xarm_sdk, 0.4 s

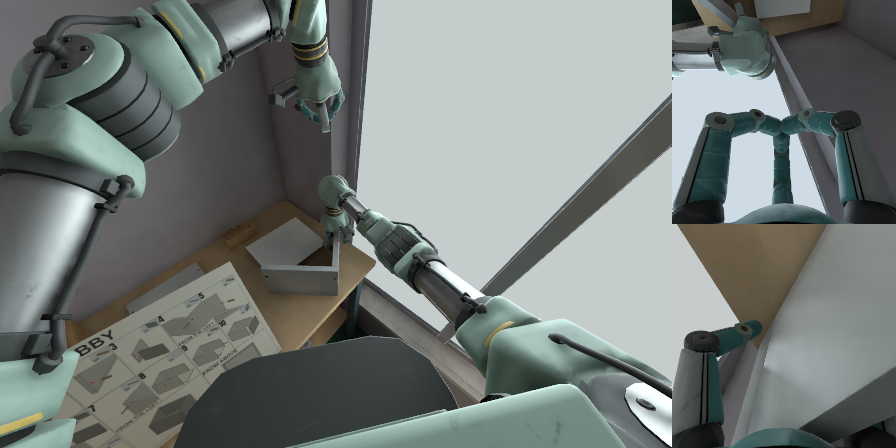R 628 -104 861, 0 -2 -100, 22 98 -2, 49, tips 0 -35 146, 27 16 146, -26 16 146. L 637 -78 1282, 36 -14 -92, 50 86 6, 0, tips 0 5 129, 5 -7 129, -7 -7 129. Base. Head -10 46. Camera 107 -15 1499, 68 -12 -72, -17 -98 0
right.set_servo_cartesian([628.3, -103.7, 860.8, -179.1, 0.3, 167.4])
right.set_gripper_position(293)
right.move_thumb(0.0, -35.5, 146.3)
right.move_index(27.3, 16.4, 146.2)
right.move_middle(-26.0, 15.5, 146.1)
left.set_servo_cartesian([636.9, -77.7, 1282.3, 176.3, 22.4, 148.5])
left.set_gripper_position(0)
left.move_thumb(0.0, 5.5, 128.9)
left.move_index(5.4, -7.1, 128.8)
left.move_middle(-6.7, -7.1, 129.0)
base.move(0.0, 0.0, 0.0)
head.move(-10.0, 45.9)

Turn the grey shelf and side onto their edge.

right.set_servo_cartesian([628.1, -103.4, 860.3, -179.2, 0.2, 167.4])
right.set_gripper_position(298)
right.move_thumb(0.0, -33.1, 146.5)
right.move_index(28.2, 16.7, 146.3)
right.move_middle(-28.3, 16.5, 146.1)
left.set_servo_cartesian([637.0, -77.7, 1282.3, 176.3, 22.4, 148.5])
left.move_thumb(0.0, 6.7, 129.6)
left.move_index(4.5, -7.4, 128.4)
left.move_middle(-5.4, -7.0, 128.6)
